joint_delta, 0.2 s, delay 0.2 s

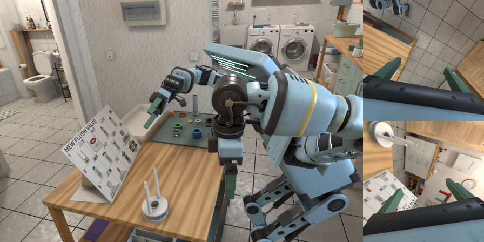R joints 138 21 -88 90 90 -31 75, 604 103 1133, 44 82 -37, -31 53 79, 110. L joints 46 133 3 99 135 -100 9, 349 470 1160, 0 0 -100, 0 100 0, 110. Torso joints 337. Base. Camera 415 926 1553, 7 -88 -47, -100 -5 -6

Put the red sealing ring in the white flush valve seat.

R455552489521380739480500 L500500500501500500500500 B500500500
